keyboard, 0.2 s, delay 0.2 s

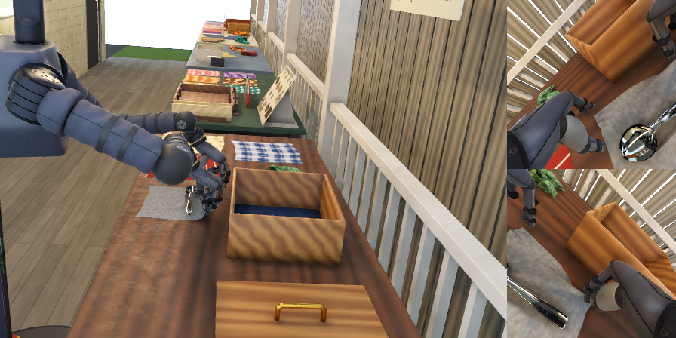R -89 646 1468, 0 100 0, 99 0 14, 0, tips 14 40 125, 24 47 125, 7 50 126, -10 43 56, -22 42 51. L -92 645 1679, -1 100 0, -99 -1 12, 66, tips 13 -7 126, 24 -89 129, 2 -87 130, -10 -33 88, -20 -37 90. Base. Camera 686, 3 33 94, 100 -8 0

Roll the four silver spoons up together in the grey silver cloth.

L> z30 thumb 0 2 -1 index 0 -3 -2 middle 0 -6 -2 ring 0 -1 0 little 1 1 0
